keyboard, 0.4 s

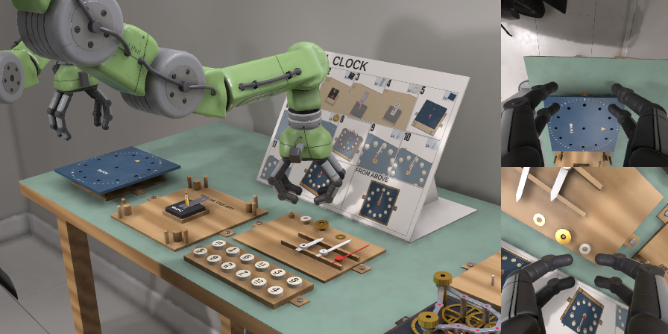R 73 550 1279, 1 100 5, -97 -1 26, 28, tips 18 -22 131, 18 22 131, -18 22 131, -18 -22 131. L -413 493 1638, 0 100 0, 76 0 65, 80, tips 18 48 147, 18 -48 147, -18 -48 147, -18 47 147. Base. Camera 588, -2 35 94, 100 6 0

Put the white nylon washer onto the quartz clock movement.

R> f16 q1
